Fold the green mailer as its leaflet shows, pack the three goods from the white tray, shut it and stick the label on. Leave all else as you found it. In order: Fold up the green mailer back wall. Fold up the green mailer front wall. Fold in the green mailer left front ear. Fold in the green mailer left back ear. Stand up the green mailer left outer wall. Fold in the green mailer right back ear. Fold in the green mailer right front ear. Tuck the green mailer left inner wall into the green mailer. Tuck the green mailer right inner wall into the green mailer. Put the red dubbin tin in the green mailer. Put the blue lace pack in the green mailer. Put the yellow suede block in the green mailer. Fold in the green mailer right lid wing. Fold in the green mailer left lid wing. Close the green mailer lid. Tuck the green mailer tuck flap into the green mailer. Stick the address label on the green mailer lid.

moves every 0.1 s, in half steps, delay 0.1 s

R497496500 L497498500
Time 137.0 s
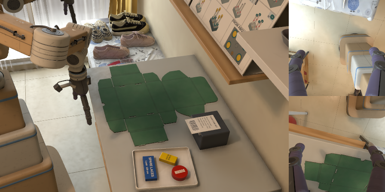C541 R447723493500600500455500589126t500426646i500574647e440629447 L412723661500600500545500411126t500575646i500426647e353686633

B500495498
B502483493
B503468486
B504455481
R502502491 B504445477
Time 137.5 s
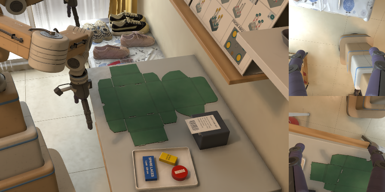C541 R451723481500600500458500591126t500426646i500574647e442629434 L421724649500600500542500409126t500575646i500426647e362686623

B505441475
B505446476
B504453480
B502469487
B501484493
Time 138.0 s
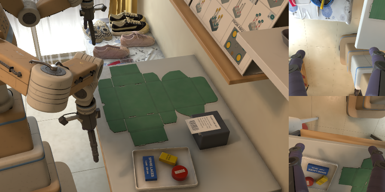C541 R459724450500600501464499593126t500426646i500574647e447629406 L442723620500600501535501406126t500575646i500426647e380686600

hold
hold
hold
hold
hold
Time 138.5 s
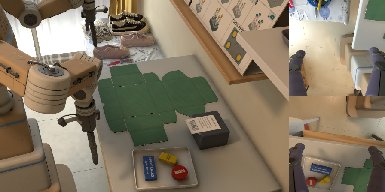C541 R459723450500600500465500594126t500426646i500574647e446629404 L442724620500600500535500406126t500575646i500426647e381686599

hold
hold
hold
L499498502
L512492502505508497500
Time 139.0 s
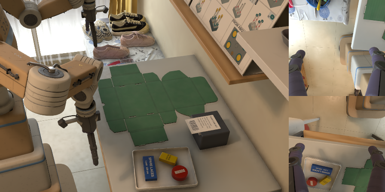C541 R459723450500600500465500594126t500426646i500574647e446629404 L442723620500600500535500406126t500575646i500426647e381686599

L534484503513522490500
L563474503524538484500
L592462499535554477500
L617448491546568473500
L638432474554584469500
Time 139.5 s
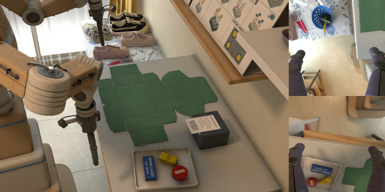C541 R459723450500600500465500594126t500426646i500574647e446629404 L458718620514597518506517402126t500575646i500426647e385683600

L648422454561598470500
L653418429568610471500
L644422409574616473500e542448512
L628434390578622479500e538446511
L597456383578620487500e534444512
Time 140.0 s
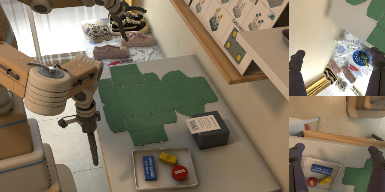C541 R459723449500600500465500594126t500426646i500574647e446629404 L500697601566568532441573466126t500575646i500426647e397668604

L568482390579618496500e531440516
L540510408578614503500e531438516
L514532436575602510500e526438516
L494544466568592515500e523440514
L481548497559578520500e517446511
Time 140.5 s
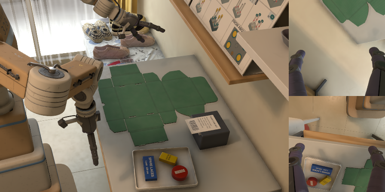C541 R459723450500600500465500594126t500426646i500574647e446629404 L511701580580559503455557569126t500575646i500426647e404654608

L472546521552564522500e514450509
L470538533540550520500e512458505
L472526537532538518500e510466500
L478516533521524515500e508476496
L485508521514514509500
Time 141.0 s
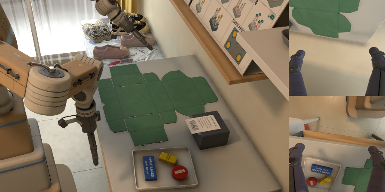C541 R459723450500600500465500594126t500426646i500574647e446629404 L505710586570572494482525595126t500575646i500426647e406645610

hold
hold
L494496501
hold
R502496504501500498500t500505500i500494500 Lt500495500i500506500
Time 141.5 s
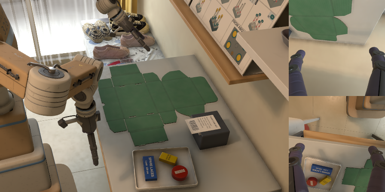C541 R459723450500600500465500594126t500426646i500574647e446629404 L504711588567574495485521597126t500575646i500426647e406643611

R525492526505504494500t500512500i500488500 Lt500488500i500512500
R552486551512510489500i500489500 Lt500488500i500512500
R567482566514512486500t500510499i500490499 Lt500490500i500511500
R569482568516512484500t500507500i500489500 Lt500493500i500511500
R569482568516512484500t500506500i500489500 L494496501t500495500i500511500
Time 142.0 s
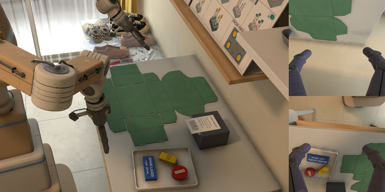C541 R472721461509599509471494596101t500441646i500558647e450629409 L504711588567574495485521597100t500559646i500442647e406643611

R569482568517514483500t500505500i500488500 Lt500495500i500511500
R569480568515514482500t500506500i500489500e523496538 Lt500494500i500511500
R569480568514512483500t500507500i500489500 Lt500493500i500511500
R570480569514512483500t500508500i500488500 Lt500492500i500511500
R569482568516512484500t500508500i500490500 L496494502t500492500i500510500
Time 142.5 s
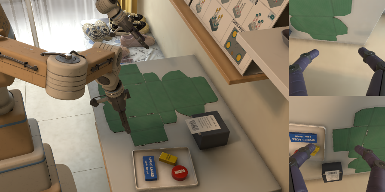C541 R491717479523595520481485597074t500450646i500541647e456628419 L504711588568574495485521597075t500550646i500459647e406643611

R567484566517512483500t500508500i500495500 L494494501t500492500i500505500
R567482566517512483500t500508500i500497500 Lt500492500i500504500
R567482566517512483500t500508500 Lt500492500
R569482568514512483500t500504500e518508554 Lt500496500
R569482568514514483500t500505500e517508558 Lt500495500
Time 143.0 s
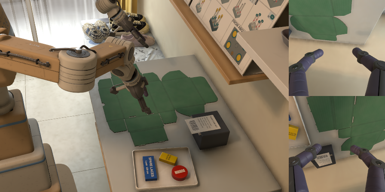C541 R508713494537588529488474596057t500461646i500535647e459631427 L504711588568574495485521597057t500539646i500465647e406643611

R567482569514514483500t500505499i500491498 Lt500495499i500508499
R564484566516512484500t500502500i500499500 L493496502t500497500i500501500
R563484562516510484500i500501500 Li500499500
R539488540510508488500 L494496501t500501500
hold
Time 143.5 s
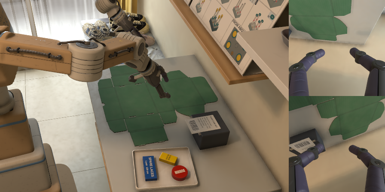C541 R526710512551579535494463593053t500465646i500534647e462635443 L504711588568574495485521597052t500535646i500466647e406643612

hold
hold
L494496501499500502500
hold
R496496499
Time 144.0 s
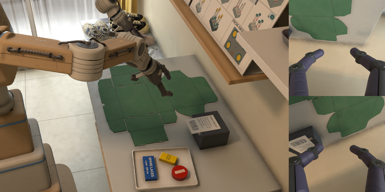C541 R526709512552578535494463593053t500464646i500534647e462635443 L503711588567574494485521597053t500535646i500466647e406643612

R493494499
hold
hold
hold
L497498500
R496504502e499518507 L497506500e501516493
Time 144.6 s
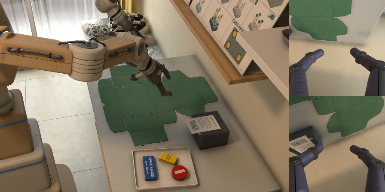C541 R526709512552578535494463593053t500464646i500534647e462635442 L504711588567574494485521597053t500535646i500466647e406643611

R497516500e497544503 L494518501e498538496
R497534500e496570502 L493534502e495556496
R497544500e493578502 L497542500e498562493
R496556499e495584503 L497556500e498570490
R496554499e495580503 L497554500e499568492
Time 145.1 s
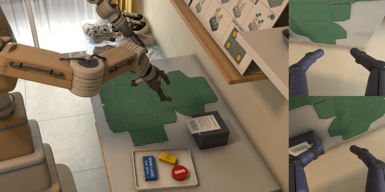C541 R526719512552578535494463593053t500464646i500534647e461651441 L504721588567574494485521597053t500535646i500466647e405657611

R497546500e496572505 L496546499e499562494
R497546500e496568507 L494546501e499560494
R496544502e496566507 L494544501e499558494
R497540500e498560506 L496540502e501552496
R497540500e498562506 L496542502e501554496
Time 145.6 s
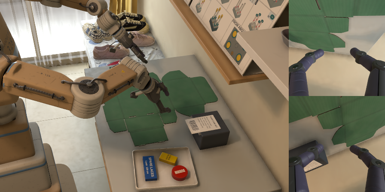C541 R526731512552578535494463593053t500464646i500534647e460665441 L503732588567574494485521597053t500535646i500466647e404669611

R497544500e496566507 L497544500e499558494
R494542501e496568507 L496542499e499560494
R497530500e496562507 L496530499e500554497
R497514500e496544507 L496514502e500536497
Re498522509
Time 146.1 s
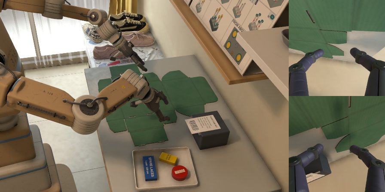C541 R526741512552578535494463593053t500464646i500534647e459681440 L503743588567574494485521597053t500535646i500466647e403684611

L497496500
hold
hold
hold
R503524503 L503524503500500497500
R509546505 L507546504
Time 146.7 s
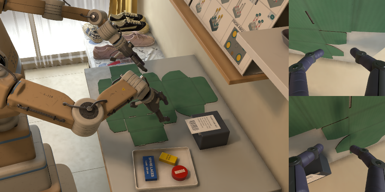C541 R526741512552578535494463593053t500464646i500534647e459684441 L504743588567574494485521597053t500535646i500466647e403686611

R507548504 L505548504
R502528501 L500528503
R494512501 L496512502
hold
hold
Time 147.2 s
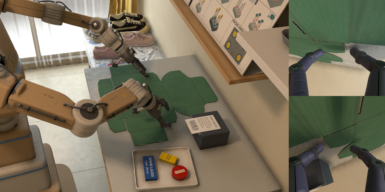C541 R528750513553578535494463593052t500466646i500534647e458688443 L506751589568573494486521597052t500535646i500466647e404688607

hold
R486500498499498507500 L481502497499502504500
R473498495498496512500 L468498494499504507500
R455498494498494512500 L451498493501504508500t500502501
R440496494498490509500t500497501 L437498494499506507500
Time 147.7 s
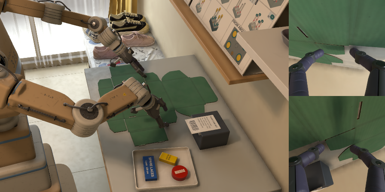C541 R524750512548581535494464593051t500467646i500534647e458687442 L501751588566575494487520597052t500534646i500466647e402689611

R430498494499484507500 L426498495499508504500
R427498494499482504500t500497500 L423498496499508504500
R425498493499482504500 L423498496499508504500
R427498494499482504500 L424500497499508502500
R427498494500482503500 L424500497499508502500
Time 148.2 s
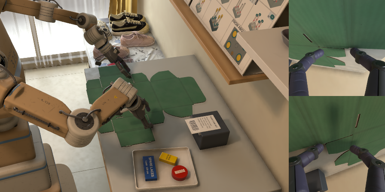C541 R508749511540582540483464592053t500464646i500534647e456689434 L485751586563577490492519598053t500535646i500466647e393693621

R427500494499480502500 L422500497499510502500
R427500494499480502500 L422500497499510502500t500501500
R429500495500480503500 L423500499499508502500
R439498496502484501500 L434500498499508502500
R449498496502486501500t500499501 L443500497
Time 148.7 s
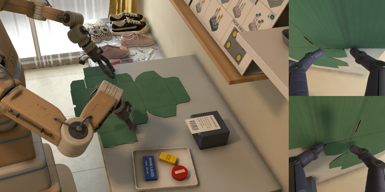C541 R488749509532583546467464587054t500464646i500534647e452690425 L465751585562577485500520598053t500535646i500466647e379697633

R461500496500488500500 L456498497500504500500e477496518
R468498497 L466498497
R480494499499496502500 L482494500t500501500
R493486499502498501500 L490486500499502502500
R510468500509498505500t500501500 L498464496
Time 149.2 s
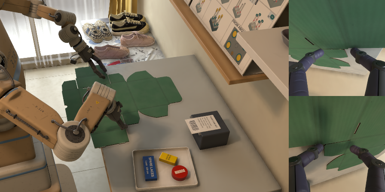C541 R482749509529583548462464585054t500464647i500534647e451690422 L458750585561577483502520598054t500536646i500466647e375696636

R523454501515496510500 L499448489498502499500t500499500
R529460496527494520500t500501499 L494458476498504499500
R532474490541492529500 L484478463497506497500
R530488486550490531500 L470492439494510495500
R528492485551490529500 L458498419492514494500
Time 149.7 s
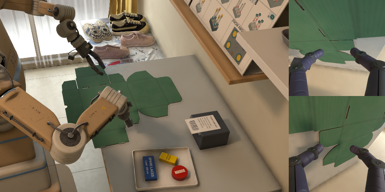C541 R489741508511571569467437570053t500465646i500534647e448688416 L455743577562575479507522597053t500535646i500466647e377695635

R526496485551490532500 L450502401491518492500
R526498488551490532500 L448502394489518491500
R523502491551490532500 L446504393489518491500
R522500492548492530500e542494587 L448504400489518491500
R519498493541494526500e540490596 L455502413491514492500
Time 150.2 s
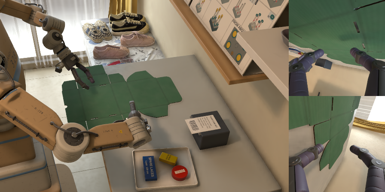C541 R495741506488534593485406532053t500465646i500534647e452690427 L443744550563569463523529593053t500535646i500466647e375705628

R519496490533496520500e529502594 L462500430492512494500
R519496493530498517500e507530602 L467500439494510495500
R509494495523496514500 L473500451494508495500
R494496498509494508500 L484498476
R490498500503498503500 L494498495498502499500
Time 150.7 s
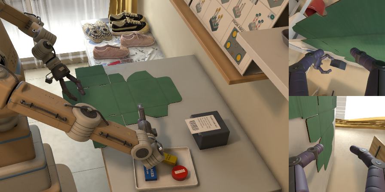C541 R499740504481511598497401511053t500465646i500534647e455695447 L436744536562564455531532589053t500535646i500466647e372713622

hold
hold
L502516501
R497494500 L504534501500502500500
Re501502496 L502534501
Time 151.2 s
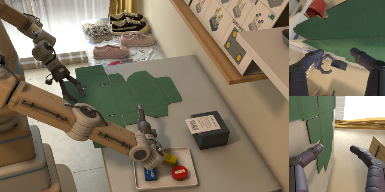C541 R499740504481510598498401510053t500465646i500534647e454696448 L436748536562564455532532589053t500535646i500466647e370714621

L499520502
R496494499500502500500 L497514500
R497494500e497502495 L496516499
Re496506499 L496516499
R496496499 L497514500t500501500
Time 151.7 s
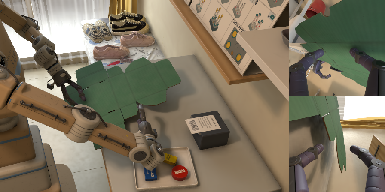C541 R500740504482510598498401510053t500465646i500534647e454696446 L437752536562564454532532589052t500534646i500466647e367716621

hold
Lt500502500
L497498500
Re501500498
L497500500t500503500
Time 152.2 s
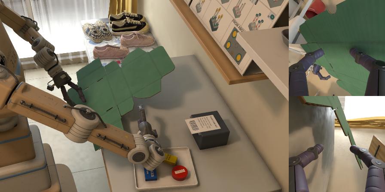C541 R500740503482510598498401510053t500465646i500534647e454696446 L436754536562564454532532589052t500534646i500466647e367716621

hold
hold
R489490529500496500500 Lt500503501
R480484556500494500500
R476482573500492500500
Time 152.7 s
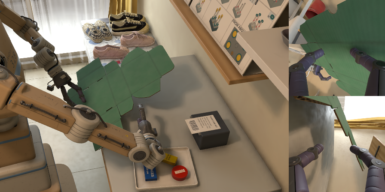C541 R498739509480510597498401510053t500465646i500534647e454695446 L436754536562564454532532589052t500535646i500466647e367716621

R475482568498492499500
R475484570498492499500
R478484565500492500500
R482490550
R486494535 L499496502
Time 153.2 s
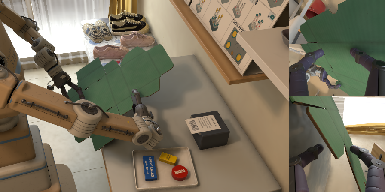C541 R494737524474510596497401510053t500465646i500534647e456693449 L436754536562564454532532589052t500535646i500466647e367716621

R489500517501500493500 L502486501t500504501
R491504505503498487500 L506472502t500504500
R491506498504498483500 L520462504498494496500
R491504498504498483500 L535460508497488495500t500502500
R490504497504500483500 L548466508493478489500t500498500e512502486
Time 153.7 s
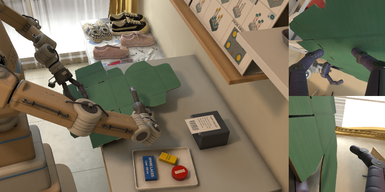C541 R492738527473511596487401507054t500464646i500534647e455694450 L441747537565562456529533590056t500538646i500466647e370715621

R490504497506500484500t500501500 L558474512492468485500t500497500e502514476
R491504498506498484500 L562480513491464482500
R490504500504498483500 L558486515493466484500
R488502498505498478500 L535502511496476489500
R490500497506498474500 L513520506
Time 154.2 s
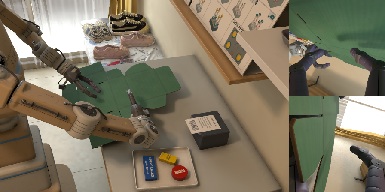C541 R491740527474510596473404503053t500464646i500534647e454696449 L455743540580552470511536593053t500536646i500466647e371718615

R488500498507496472500 L500532503
R488500498507496472500t500501501 L496532502
R486498498507496472500 L494532501
R488496498508498475500t500503500 L494532498
R492496501507498482500t500506499 L494528498
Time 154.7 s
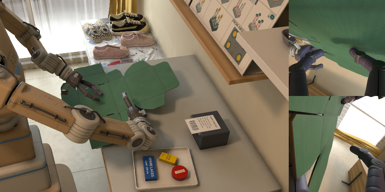C541 R489742526473511596451413496058t500460647i500534647e454696446 L456749541582550473509536593050t500533645i500466647e370720612

Rt500507499 Lt500504501
Rt500508499 Lt500506501
Rt500508499 Lt500507502
R493494499500500497500t500509499 Lt500508502
R478488492498502483500 Lt500509502
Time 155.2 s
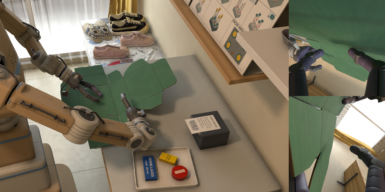C541 R488742526474510596446416494055t500463646i500534647e453697445 L456750541582550473509535593048t500531645i500466647e370720611

R460484482498502467500t500508499 Lt500510502
R449480481497498451500t500508499 Lt500511502
R446480487494492438500 Lt500512503
R445484491491486433500t500508498 Lt500514503
R444492490490484434500
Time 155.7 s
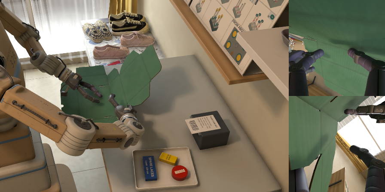C541 R479738523478522595419442495053t500465646i500534647e453689427 L456750540582550473509535593048t500530645i500466647e370720611

R443500487490484437500 Lt500516503
R442506483491484438500t500506499e500456469
R443514481492484444500 Lt500517503
R446522484491486451500 Lt500518502
R449530483492488457500t500504500 Lt500519502
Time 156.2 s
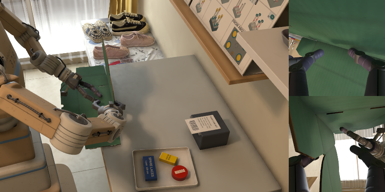C541 R465740519484540590401495485050t500468645i500534647e453676416 L455750540582550473509536593049t500531646i500466647e370720611

R456534484493490465500t500503500
R471524489495492478500t500502500 Lt500520502
R490510497498498496500
R519486505502506520500t500501500 Lt500521501
R542470512502510541500
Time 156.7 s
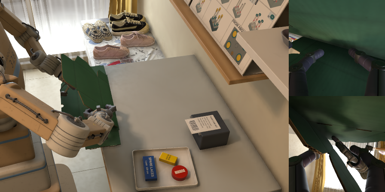C541 R461744517486544589402506482050t500468646i500534647e452676415 L455750540582550473509536593050t500532646i500466647e370720611

R558466517507514558500t500499500
R563474521508518569500
R566486521511520577500t500499500
R560494519510518576500t500499500
R538500511508512553500t500498500
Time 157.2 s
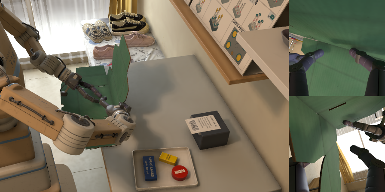C541 R477738522478526594414450493051t500467646i500534647e454684424 L455750540582550473509536593051t500533645i500466647e370720611

hold
hold
hold
hold
hold
R500498503
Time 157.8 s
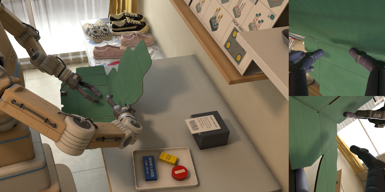C541 R479738522477522595419442494053t500465646i500534647e454687426 L455750540582550473509536593051t500533645i500466647e370720611

hold
hold
hold
R509500461501508508500 L501492506
R519502417503516515500 L498470506
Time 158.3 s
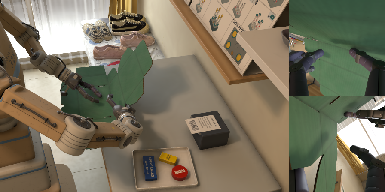C541 R480739520479522595420441496053t500465646i500534647e453687424 L455749540582551473509535593055t500537646i500466647e370720611

R522502396503518518500 L488460505493504502500
R512498404502516517500 L470464501487508500500t500495500
R500494425494516516500 L448478506481514497500t500486500e463486550
R487488447486514514500 L430490509473520495500t500485500e445480566
R468480473472512515500 L405500512463528495500t500490499e422470581
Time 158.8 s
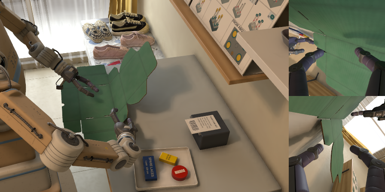C541 R483739498490523597430429509053t500465646i500534647e445684409 L447743541579546460517547587057t500540647i500466647e363717621

R449476489459514518500 L385504513454534496500
R438476506452516520500 L371502515449540496500
R436482524449518520500e500446484 L372502513449540496500
R444494552448524525500 L380506512451538496500
R450504576449530527500 L392508511455534494500
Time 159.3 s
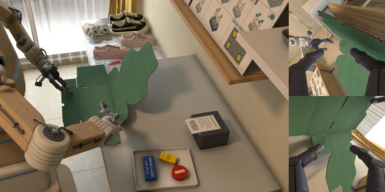C541 R469736502498558581448430549053t500465646i500534647e443670401 L416743543561519423541575552053t500535646i500465647e341707638

R451510590447534529500 L416518511465526495500
R452512598447538529500 L445532509474518497500
R457516599451536524500e583476676 L479546506484510497500
R461524600461528519500e560478685 L507552504491504495500
R466534597477518512500 L543540499
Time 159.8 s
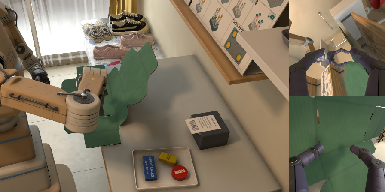C541 R459741525500586551482450585053t500465646i500534647e462665437 L405752545550500414549582529053t500535646i500465647e339710635

R473540589491508505500 L565522494498500499500
R482528556 L550506492
L521500497
R496498499
hold
